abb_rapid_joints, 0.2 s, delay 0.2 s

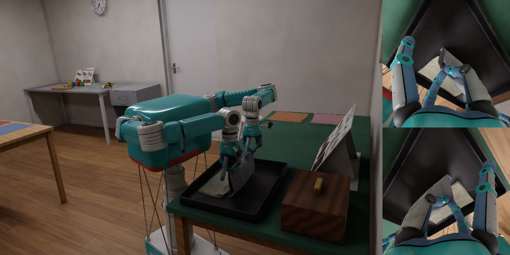R joints 97 40 -71 88 -82 94 54, 493 -98 130, 0 0 -100, -97 -26 0, 0, tips 0 0 119, 83 0 119, 0 10 120, -75 0 122. L joints 97 47 -72 102 -79 92 91, 442 114 131, -1 0 -100, 97 26 -1, 0, tips 0 5 120, 76 0 122, 0 -6 120, -75 0 122. Torso joints 320. Base. Camera 1158 -900 635, -71 65 -29, 69 72 -8
T_ROB_R: MoveAbsJ [96.6,40.1,-71.0,88.3,-82.4,93.7,53.5], vmax, fine, tool0;
T_ROB_R: g_MoveTo 0.0;
T_ROB_R: Set_thumb [0.0,0.4,119.3];
T_ROB_R: Set_index [82.8,0.0,119.0];
T_ROB_R: Set_middle [0.0,10.4,119.9];
T_ROB_R: Set_ring [-75.3,0.0,121.9];
T_ROB_L: MoveAbsJ [96.8,46.7,-71.9,102.2,-79.0,91.6,91.3], vmax, fine, tool0;
T_ROB_L: g_MoveTo 0.0;
T_ROB_L: Set_thumb [0.0,4.6,119.9];
T_ROB_L: Set_index [75.6,0.0,121.6];
T_ROB_L: Set_middle [0.0,-6.4,120.2];
T_ROB_L: Set_ring [-75.0,0.0,121.8];
Set_torso [320.4];
Set_base [0.0,0.0,0.0];

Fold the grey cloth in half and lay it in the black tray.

T_ROB_R: MoveAbsJ [94.9,40.0,-71.9,89.5,-83.9,92.1,54.0], vmax, fine, tool0;
T_ROB_R: Set_thumb [0.0,22.6,98.4];
T_ROB_R: Set_index [84.2,0.0,117.3];
T_ROB_R: Set_middle [0.0,-23.0,87.9];
T_ROB_R: Set_ring [-75.0,0.0,122.0];
T_ROB_L: MoveAbsJ [95.1,46.5,-72.9,103.6,-81.1,89.7,92.7], vmax, fine, tool0;
T_ROB_L: Set_thumb [0.0,-19.2,99.4];
T_ROB_L: Set_index [76.3,0.0,121.3];
T_ROB_L: Set_middle [0.0,27.9,85.2];
T_ROB_L: Set_ring [-75.1,0.0,121.7];
Set_base [0.1,0.0,0.0];
